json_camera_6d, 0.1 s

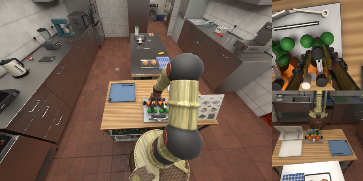R 177 155 936, 0 62 78, -100 -6 5, 30. Base. Camera 1792, 0 -63 -78
{"arm": {"position": [0.177, 0.155, 0.936], "rotation": [-0.079, 0.779, -0.622, -0.997, -0.060, 0.051], "gripper": 0.030}, "base": [0.000, 0.000, 0.000]}

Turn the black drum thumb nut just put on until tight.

{"arm": {"position": [0.177, 0.156, 0.936], "rotation": [-0.545, 0.653, -0.526, -0.838, -0.428, 0.337], "gripper": 0.000}, "base": [0.000, 0.000, 0.000]}
